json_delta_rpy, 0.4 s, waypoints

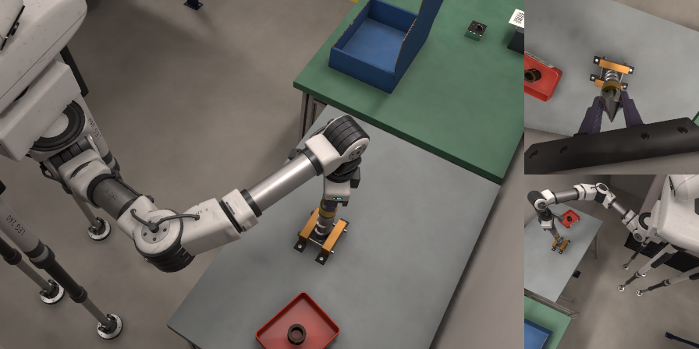R 787 166 1007, -1 0 -100, -38 93 0, 30. Base. Camera 877 -356 1932, -23 47 -85, 90 43 0

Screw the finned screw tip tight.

{"arm": {"position": {"x": 0.0, "y": 0.1, "z": 0.0}, "rotation": {"roll": -0.4, "pitch": -0.4, "yaw": -48.3}, "grip": 0.00}, "base": {"forward": -0.2, "left": 0.1, "turn_left": 0.0}}
